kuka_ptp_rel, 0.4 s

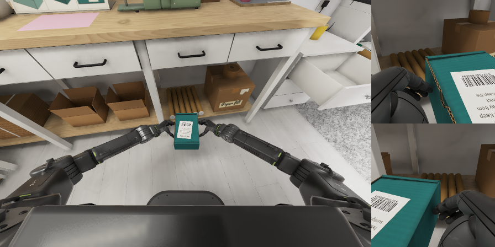R joints 30 41 -61 95 33 -25 73, 519 -83 428, 3 67 -75, 100 -4 0, 77, tips 12 -4 104, 18 85 105, 3 86 105, -10 86 102, -23 84 88. L joints 33 41 -67 95 24 -26 85, 517 70 427, 4 -67 -75, -100 -6 0, 77, tips 7 5 104, 15 -84 106, 3 -85 105, -11 -86 102, -23 -85 87. Torso joints 379. Base. Head 0 54. Camera 125 0 1039, 58 0 -81, 0 -100 0

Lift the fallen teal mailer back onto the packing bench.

R: PTP_REL {A1 -0.14, A2 -0.16, A3 0.27, A4 0.01, A5 0.05, A6 -0.19, A7 -0.23}
R: GRIP(73.6)
L: PTP_REL {A1 -0.12, A2 -0.04, A3 0.19, A4 0.04, A5 0.10, A6 -0.09, A7 -0.20}
L: GRIP(77.9)
SET_torso({t1 36.1})
